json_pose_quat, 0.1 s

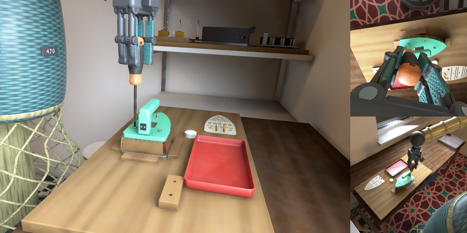R 547 -112 238, 0 1 -100, 26 96 1, 31. Camera 798 -593 280, -29 90 -31, 94 32 5
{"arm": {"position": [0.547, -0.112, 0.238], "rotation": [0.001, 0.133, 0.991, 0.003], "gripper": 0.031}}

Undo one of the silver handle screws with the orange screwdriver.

{"arm": {"position": [0.547, -0.112, 0.236], "rotation": [-0.001, 0.134, 0.991, 0.001], "gripper": 0.026}}
